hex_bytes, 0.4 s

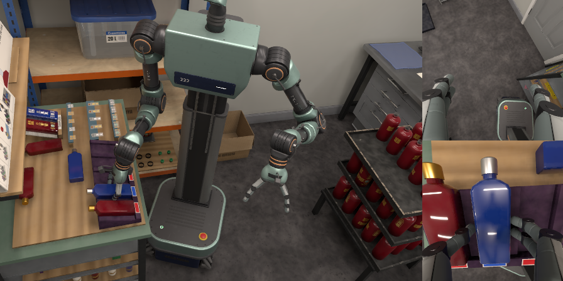R -229 1262 922, -25 97 -7, -29 0 96, 59, tips 0 -38 145, 12 38 146, -12 39 146. L 340 1080 785, -8 90 -43, -99 0 17, 126, tips 0 75 145, 12 -74 147, -12 -74 147. Base. Camera 1331, 9 71 70, 99 -13 0

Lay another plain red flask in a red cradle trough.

7FD80371180080080082B8007F18008007F07FF8007F07FF800800800800800800000800800800800800800800800800800800800
